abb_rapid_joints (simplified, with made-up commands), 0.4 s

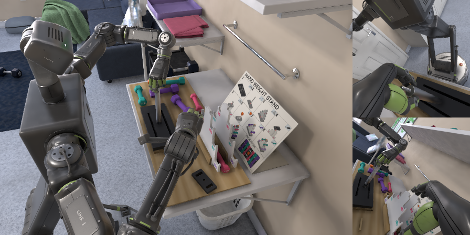R joints 88 78 -69 125 118 -43 -19, 401 -160 357, 23 41 -88, 42 78 47, 96, tips 15 -12 123, 21 106 124, 4 106 125, -13 107 122, -28 104 102. L joints 110 56 -106 93 137 -92 -93, 400 249 262, 1 1 -100, 62 78 1, 19, tips 15 -31 124, 24 -64 125, 5 -65 125, -10 -43 56, -22 -42 51. Torso joints 455. Base. Camera 196 -733 953, 22 72 -66, 96 -29 -1
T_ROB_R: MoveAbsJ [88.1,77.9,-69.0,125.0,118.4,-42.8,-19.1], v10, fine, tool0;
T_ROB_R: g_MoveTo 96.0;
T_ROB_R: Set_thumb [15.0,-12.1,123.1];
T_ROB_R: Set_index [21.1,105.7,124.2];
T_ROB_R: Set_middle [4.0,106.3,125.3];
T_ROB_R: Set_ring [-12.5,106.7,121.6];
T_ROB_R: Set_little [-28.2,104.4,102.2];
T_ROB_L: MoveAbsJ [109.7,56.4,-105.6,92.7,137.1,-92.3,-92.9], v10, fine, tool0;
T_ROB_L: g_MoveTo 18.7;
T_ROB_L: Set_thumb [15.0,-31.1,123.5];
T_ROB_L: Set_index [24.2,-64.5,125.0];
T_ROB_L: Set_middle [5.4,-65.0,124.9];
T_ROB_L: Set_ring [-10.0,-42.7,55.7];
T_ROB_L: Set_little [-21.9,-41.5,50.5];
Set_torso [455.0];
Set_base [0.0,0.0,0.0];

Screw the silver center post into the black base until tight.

T_ROB_R: MoveAbsJ [88.2,78.0,-69.0,125.1,118.5,-42.8,-19.0], v10, fine, tool0;
T_ROB_R: Set_thumb [14.9,-12.0,123.1];
T_ROB_R: Set_ring [-12.6,106.7,121.6];
T_ROB_L: MoveAbsJ [109.4,43.7,-107.1,87.6,132.3,-111.0,-126.8], v150, fine, tool0;
T_ROB_L: g_MoveTo 18.5;
T_ROB_L: Set_thumb [15.5,-30.0,123.5];
T_ROB_L: Set_index [24.1,-65.9,124.9];
T_ROB_L: Set_middle [5.3,-65.7,124.9];
T_ROB_L: Set_ring [-10.5,-42.2,56.4];
T_ROB_L: Set_little [-21.6,-41.5,50.4];
Set_base [0.1,-0.1,0.0];
